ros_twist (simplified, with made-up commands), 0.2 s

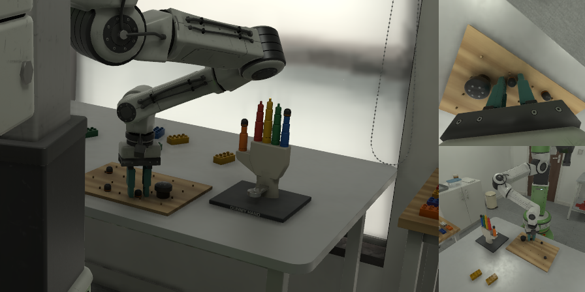R 725 32 24, 0 0 -100, -43 90 0, 27. Base. Camera -857 -366 651, 95 12 -29, 15 -99 6

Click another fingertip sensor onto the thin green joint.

twist: {linear: {x: 0.000, y: 0.000, z: 0.000}, angular: {x: 0.00, y: 0.00, z: 0.00}}
gripper: {position: 0.000}
cmd_vel: {linear: {x: 0.000, y: 0.000}, angular: {z: 0.00}}
